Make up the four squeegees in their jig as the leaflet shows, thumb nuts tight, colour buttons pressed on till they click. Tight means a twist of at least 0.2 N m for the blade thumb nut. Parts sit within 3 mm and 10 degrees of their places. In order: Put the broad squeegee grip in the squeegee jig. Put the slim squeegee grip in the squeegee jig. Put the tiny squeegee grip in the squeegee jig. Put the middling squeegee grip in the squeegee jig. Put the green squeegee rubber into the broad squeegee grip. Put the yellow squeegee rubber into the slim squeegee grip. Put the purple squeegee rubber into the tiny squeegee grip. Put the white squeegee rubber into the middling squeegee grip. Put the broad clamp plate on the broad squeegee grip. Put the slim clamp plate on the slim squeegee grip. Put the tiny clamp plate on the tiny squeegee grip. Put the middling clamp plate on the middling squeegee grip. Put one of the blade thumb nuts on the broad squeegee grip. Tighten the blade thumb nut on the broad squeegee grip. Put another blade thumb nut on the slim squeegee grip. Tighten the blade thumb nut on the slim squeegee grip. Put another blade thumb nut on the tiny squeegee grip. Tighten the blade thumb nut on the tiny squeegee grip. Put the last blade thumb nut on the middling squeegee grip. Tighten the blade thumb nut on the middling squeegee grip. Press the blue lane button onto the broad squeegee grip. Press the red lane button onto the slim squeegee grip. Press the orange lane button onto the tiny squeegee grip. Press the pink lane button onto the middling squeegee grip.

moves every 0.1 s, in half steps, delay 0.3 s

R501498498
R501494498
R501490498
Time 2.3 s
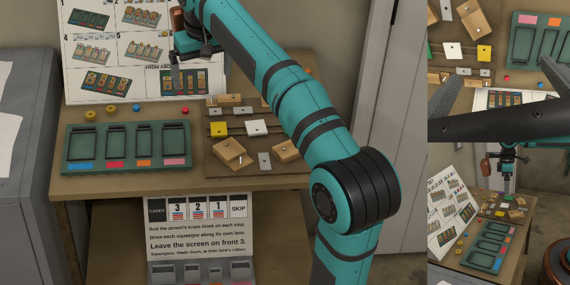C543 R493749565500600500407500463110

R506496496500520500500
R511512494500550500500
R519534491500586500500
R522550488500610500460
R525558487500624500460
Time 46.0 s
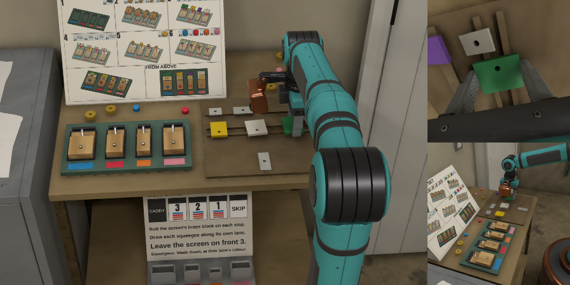C543 R549798581500600500509500400057

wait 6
R502498496
hold
hold
R499492497
R494486498
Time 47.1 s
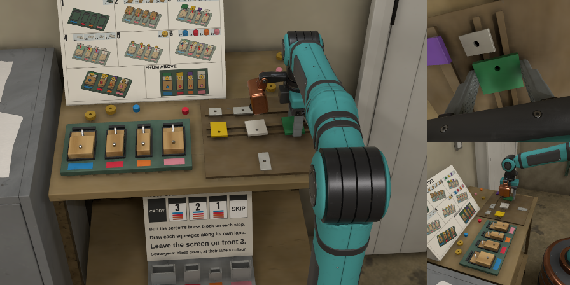C543 R549798581500600500509500400057

R473474497500510500500
R443464496500520500500
R404462492500534500500
R374464491500542500500
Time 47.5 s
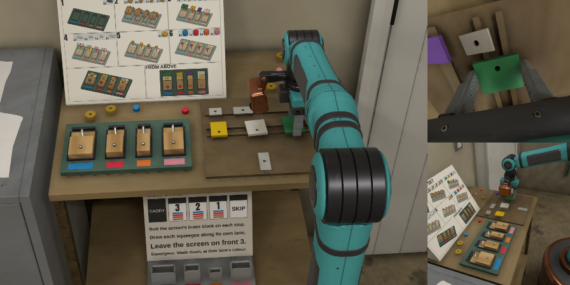C543 R549797580500600500509500400057

R357470490500550500500
R350474489500552500500
R350478489499552502500
R350482489501552503500
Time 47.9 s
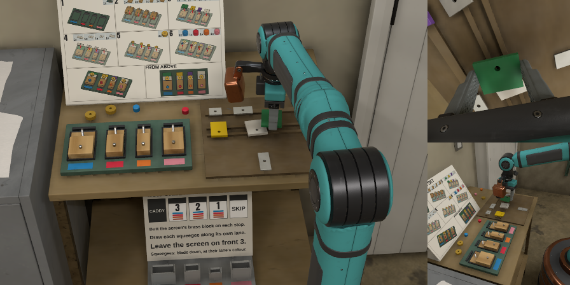C543 R532791580501600500488500401057

R350486489501552503500
R349486489501554503500
R349488489499554502500
R348488491499554502500
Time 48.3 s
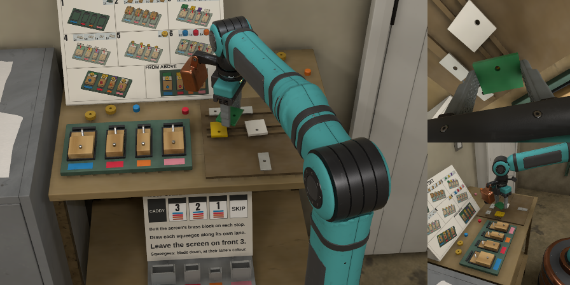C543 R506788578501600500458500409057

R350490491499552502500
R348492491501552503500
R349494489501552503500
R349496489501554503500
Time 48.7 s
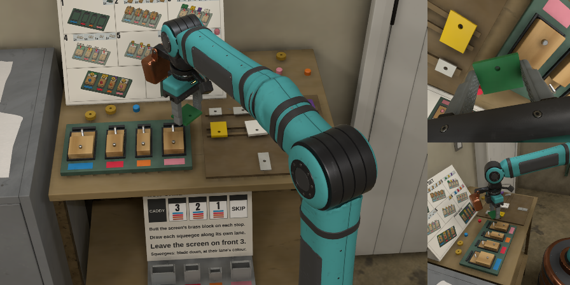C543 R483786577501600500434500425057

R350498489499554502500
R350500491499554502500
R350504491499552502500
R354510491499550502500
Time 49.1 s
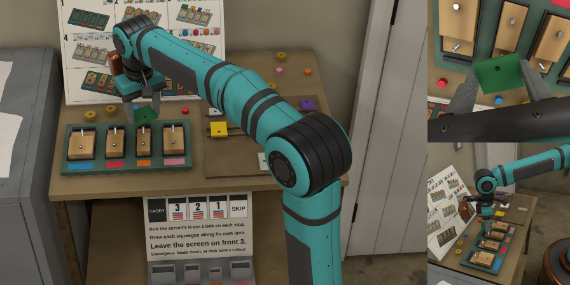C543 R453785575500600500412501453057

R380518491499542502500
R412522493500532500500
R452518495500518500500
hold
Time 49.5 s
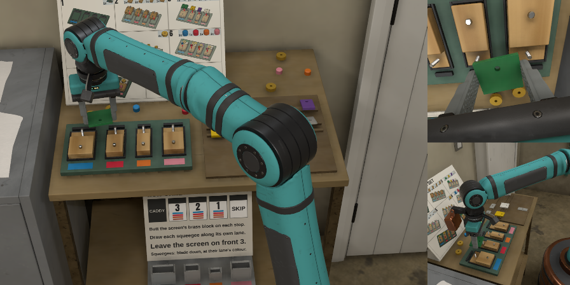C543 R427786573500600500401500483057

R498500499501502503500
hold
hold
R504502500
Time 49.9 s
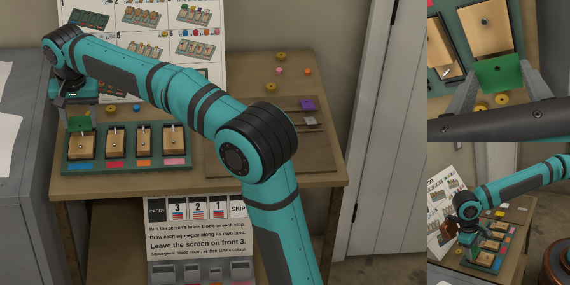C543 R418790572501600500400501494057

R504504500
R504508500
R503510499
R503518499
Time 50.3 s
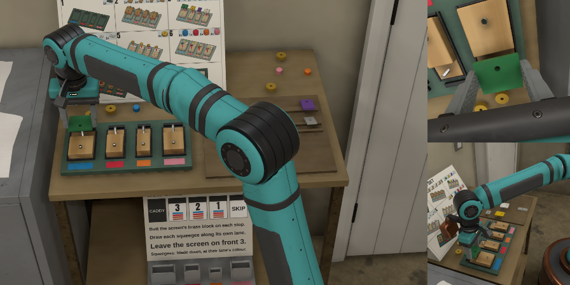C543 R418790573500600500400500494057

R503524499
R503526499
R503522499
hold
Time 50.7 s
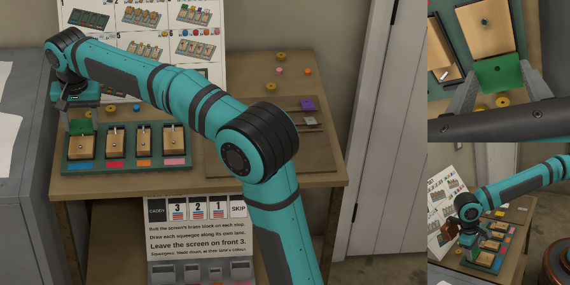C543 R418793573500600500400500494057

hold
hold
hold
R500498500500500500514
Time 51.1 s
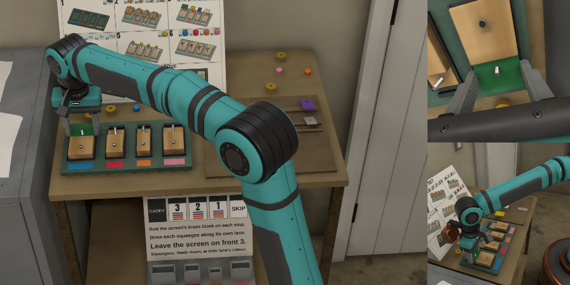C543 R418796573500600500400500494057

R502498501500500500510
hold
R503498499
hold
hold
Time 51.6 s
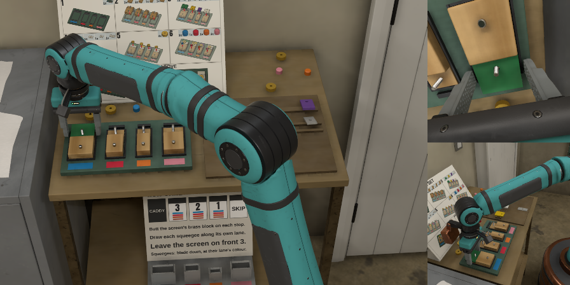C543 R418797573500600500400500494067

R503496499
hold
R504494500
hold
R504496500
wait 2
